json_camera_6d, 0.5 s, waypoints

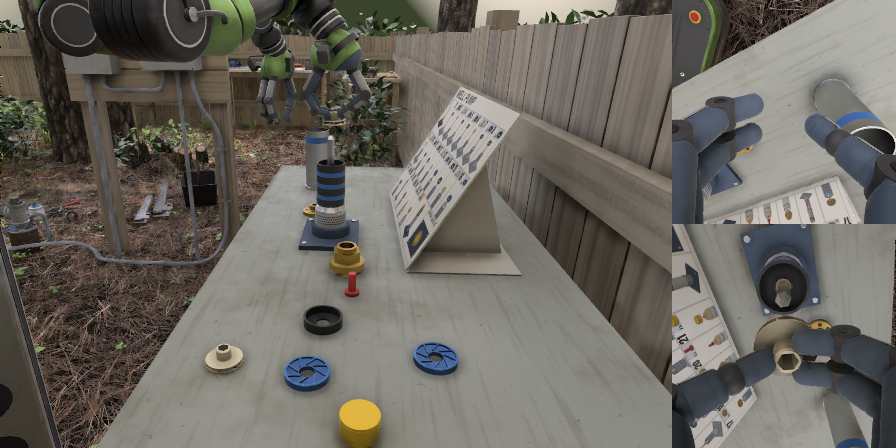R -2 -195 864, -1 93 36, -98 -8 17, 9, tips 0 -13 129, 12 13 131, -12 12 131. L -134 -259 1113, -1 93 37, 57 -30 76, 29, tips 0 24 145, 12 -23 147, -12 -23 146. Base. Camera 365, 1 -93 -37
{"right": {"position": [-0.002, -0.195, 0.864], "rotation": [-0.190, 0.350, -0.917, -0.982, -0.080, 0.173], "gripper": 0.009, "thumb": [0.000, -0.013, 0.129], "index": [0.012, 0.013, 0.131], "middle": [-0.012, 0.012, 0.131]}, "left": {"position": [-0.134, -0.259, 1.113], "rotation": [-0.820, -0.215, 0.530, 0.572, -0.298, 0.764], "gripper": 0.029, "thumb": [0.000, 0.024, 0.145], "index": [0.012, -0.023, 0.147], "middle": [-0.012, -0.023, 0.146]}, "base": [0.000, 0.000, 0.000]}

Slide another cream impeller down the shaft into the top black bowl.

{"right": {"position": [-0.007, -0.173, 0.845], "rotation": [-0.148, 0.357, -0.922, -0.987, -0.111, 0.115], "gripper": 0.000, "thumb": [0.000, -0.010, 0.128], "index": [0.012, 0.008, 0.128], "middle": [-0.012, 0.008, 0.128]}, "left": {"position": [-0.134, -0.259, 1.113], "rotation": [-0.820, -0.216, 0.530, 0.572, -0.298, 0.764], "gripper": 0.029, "thumb": [0.000, 0.024, 0.145], "index": [0.012, -0.023, 0.147], "middle": [-0.012, -0.023, 0.146]}, "base": [0.000, 0.000, 0.000]}
